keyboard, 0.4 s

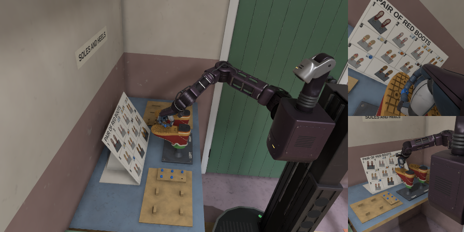R 0 712 958, 0 100 0, -95 1 30, 3, tips 14 27 90, 15 48 92, 5 37 53, -9 35 47, -18 36 42. Base. Camera 1676, 3 56 83, 100 -6 0

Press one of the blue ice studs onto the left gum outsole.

> f2 w1 x3
